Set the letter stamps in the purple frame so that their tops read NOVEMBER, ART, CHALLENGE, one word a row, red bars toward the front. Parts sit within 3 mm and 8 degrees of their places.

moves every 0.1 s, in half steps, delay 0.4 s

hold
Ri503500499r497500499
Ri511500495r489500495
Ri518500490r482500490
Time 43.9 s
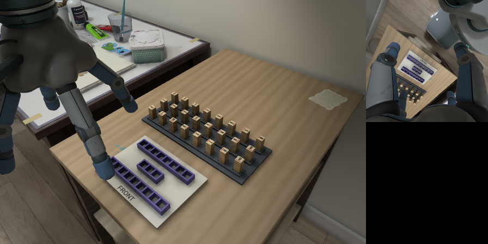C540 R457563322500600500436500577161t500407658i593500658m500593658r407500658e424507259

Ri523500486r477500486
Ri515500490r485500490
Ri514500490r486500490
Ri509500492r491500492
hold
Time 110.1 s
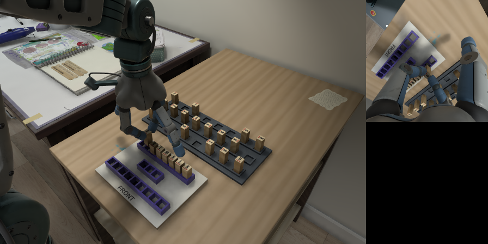C540 R474604366500600500568500573011t500486657i609500650m500515657r391500649e445509307

hold
R500502500
hold
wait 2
R501502502
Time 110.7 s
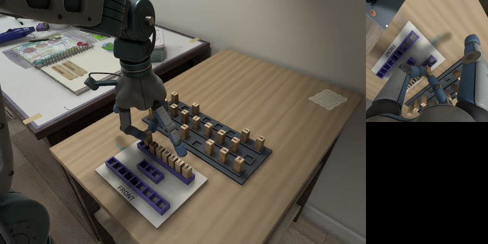C540 R474604366500600500568500573011t500486657i613500647m500515657r386500646e445509307

R501506502
R501510502
R500512500
R500512500
R500512500
R502510499
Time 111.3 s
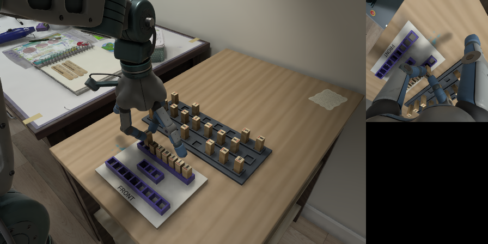C540 R474605366500600500568500573011t500486657i613500647m500515657r386500646e446509307

R500510500
R500512500
R500512500
R500512500
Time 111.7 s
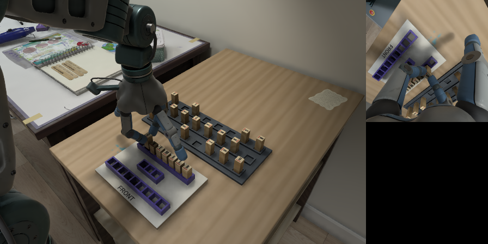C540 R474608366500600500568500573011t500486657i613500647m500515657r386500646e446510308

R500510500
R500506500
hold
hold
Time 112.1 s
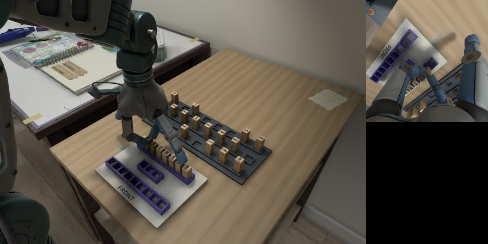C540 R474610366500600500568500573011t500486657i613500647m500515657r386500646e447510309

Rt500506497i502500498m500491495r496500497
Rt500501499i501500500m500498499r499500499
Rt500498500i499500500m500502500r501500500
Rt500497500i499500501m500503500
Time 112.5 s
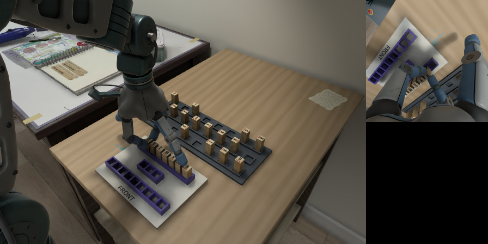C540 R474611366500600500568500573011t500486657i613500647m500515657r386500646e447510310

Rr501500501
hold
R500496500t500499500
R500486500
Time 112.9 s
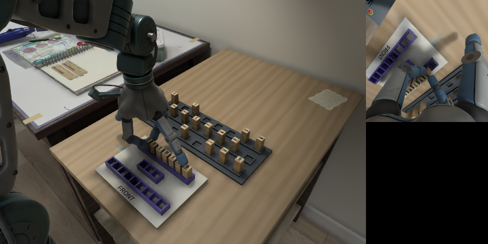C540 R474611366500600500568500573013t500484657i614500646m500517657r385500645e447510310

R506474500500504500500t500499500i502500499r499500499
R520468498500514500500t500498500i506500495r495500496
R546470500500530500500i508500494m500501501r493500495
R582482497500554500500
